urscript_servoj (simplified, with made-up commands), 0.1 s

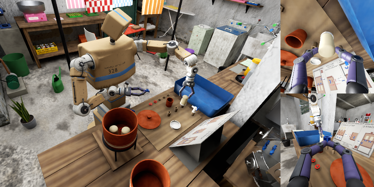R joints 34 26 -96 128 52 -23 101, 354 32 192, 70 71 9, 71 -70 1, 0, tips 0 -7 146, 0 7 146. L joints 106 26 -116 49 -67 28 -17, 565 316 122, 18 -19 -97, 72 69 0, 41, tips 0 28 145, 0 -29 146. Torso joints 459. Base. Camera 901 -636 907, -50 57 -65, 70 71 9
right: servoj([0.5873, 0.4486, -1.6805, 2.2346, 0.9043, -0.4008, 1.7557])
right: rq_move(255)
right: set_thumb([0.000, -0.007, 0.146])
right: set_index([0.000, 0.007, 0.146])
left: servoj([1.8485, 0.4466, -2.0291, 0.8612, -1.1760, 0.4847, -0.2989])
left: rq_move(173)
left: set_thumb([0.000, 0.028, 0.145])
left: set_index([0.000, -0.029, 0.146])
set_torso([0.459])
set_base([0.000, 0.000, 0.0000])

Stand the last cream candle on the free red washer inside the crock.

right: set_thumb([0.000, 0.018, 0.131])
right: set_index([0.000, -0.031, 0.117])
left: servoj([1.8552, 0.4425, -2.0321, 0.8552, -1.1816, 0.4916, -0.3015])
left: rq_move(202)
left: set_thumb([0.000, 0.000, 0.134])
left: set_index([0.000, 0.013, 0.126])
